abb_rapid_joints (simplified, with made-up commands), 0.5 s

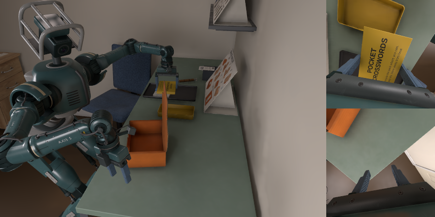R joints 89 62 -71 89 86 -98 -45, 512 -378 912, 18 3 -98, 93 -33 16, 60. L joints 116 67 -107 97 100 -95 -49, 450 378 896, 1 0 -100, -98 -20 -1, 104. Torso joints 245. Base. Camera 823 -901 1506, -26 83 -50, 96 30 0
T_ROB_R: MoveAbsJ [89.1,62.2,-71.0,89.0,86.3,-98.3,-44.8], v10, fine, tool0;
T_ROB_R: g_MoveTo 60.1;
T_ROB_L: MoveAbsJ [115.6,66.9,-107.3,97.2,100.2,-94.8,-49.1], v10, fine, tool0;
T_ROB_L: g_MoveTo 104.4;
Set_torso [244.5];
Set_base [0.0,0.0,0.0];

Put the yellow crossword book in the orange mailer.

T_ROB_R: MoveAbsJ [89.0,62.2,-71.0,89.1,86.3,-98.2,-44.8], v10, fine, tool0;
T_ROB_L: MoveAbsJ [116.4,58.3,-104.9,117.3,105.6,-90.8,-16.9], v300, fine, tool0;
T_ROB_L: g_MoveTo 96.6;
Set_base [0.0,0.1,0.0];
